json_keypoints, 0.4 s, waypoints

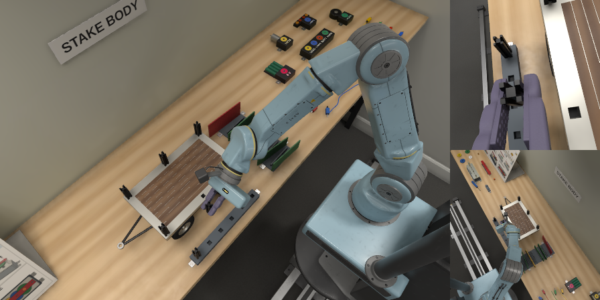R 386 424 985, 0 81 -58, 100 -1 -1, 14. Base. Camera 146 596 1740, 36 -37 -86, -74 -67 -2
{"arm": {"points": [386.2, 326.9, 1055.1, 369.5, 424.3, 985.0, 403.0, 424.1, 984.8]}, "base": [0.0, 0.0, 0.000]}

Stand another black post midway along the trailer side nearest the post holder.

{"arm": {"points": [400.7, 305.6, 1082.8, 390.7, 403.6, 1013.6, 410.7, 403.5, 1013.4]}, "base": [0.0, 0.1, 0.000]}
